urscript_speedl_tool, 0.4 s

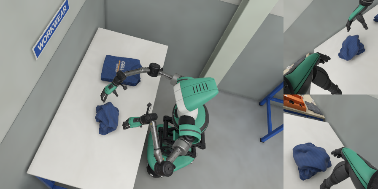R -50 1618 942, 6 99 -12, -88 -1 -48, 96, tips 15 -12 123, 21 106 124, 4 106 125, -13 107 122, -28 104 102. L 124 1532 683, 0 100 0, 100 0 -9, 96, tips 15 12 123, 21 -106 124, 4 -106 125, -13 -107 122, -28 -104 102. Base. Camera 2623, 10 85 52, 99 -12 0

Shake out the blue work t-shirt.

speedl(in_tool([0.063, 0.042, -0.014, 0.05, -0.26, -0.20]), a=5) # right
rq_move(0) # right
set_thumb([0.000, 0.000, 0.000]) # right
set_index([0.000, 0.000, 0.000]) # right
set_middle([0.000, 0.000, 0.000]) # right
set_ring([0.000, 0.000, 0.000]) # right
set_little([0.000, 0.000, 0.000]) # right
speedl(in_tool([0.000, 0.000, 0.000, 0.00, 0.00, 0.00]), a=5) # left
rq_move(0) # left
set_thumb([0.000, 0.000, 0.000]) # left
set_index([0.000, 0.000, 0.000]) # left
set_middle([0.000, 0.000, 0.000]) # left
set_ring([0.000, 0.000, 0.000]) # left
set_little([0.000, 0.000, 0.000]) # left
set_base([0.000, 0.000, 0.000])
